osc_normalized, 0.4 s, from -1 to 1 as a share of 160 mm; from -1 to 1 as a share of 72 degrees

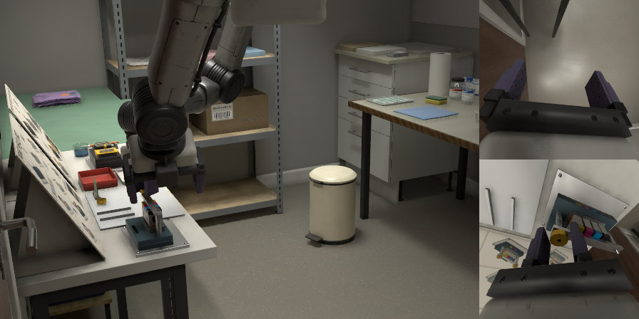R 328 -47 108, 0 1 -100, -85 53 1, 33. L 181 394 274, 12 -54 -83, -96 -29 5, 94. Base. Camera -18 1306 601, 8 -95 -30, -100 -7 -4

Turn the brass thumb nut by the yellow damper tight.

[0.002, -0.064, 0.009, -0.007, 0.003, 0.000, 0.29, 0.000, 0.000, 0.000, 0.000, 0.000, 0.000, -1.00, 0.000, 0.000, 0.000]
